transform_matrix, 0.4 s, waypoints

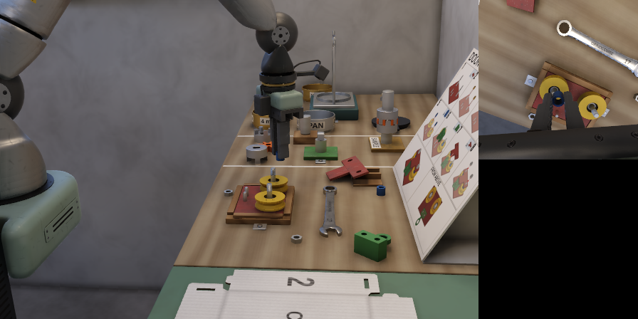R 281 -443 102, 0 -1 -100, -86 -50 0, 16. Camera -811 -531 459, 94 14 -32, 14 -99 -4
matrix: 0.503 -0.864 0.000 0.281 -0.864 -0.503 -0.008 -0.443 0.007 0.004 -1.000 0.102; gripper: 0.016

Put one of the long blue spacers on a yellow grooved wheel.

matrix: 0.503 -0.864 -0.001 0.282 -0.864 -0.503 -0.003 -0.428 0.002 0.002 -1.000 0.102; gripper: 0.000
